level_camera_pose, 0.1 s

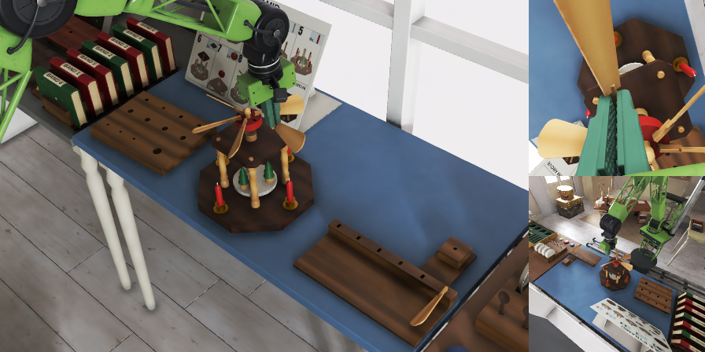R -41 952 1170, 6 100 -3, -82 4 -58, 4. Base. Camera 1950, -4 68 73, 100 6 0
R490738543506600497418504442004 B500500500

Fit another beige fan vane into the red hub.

R483735549508600498428504431000
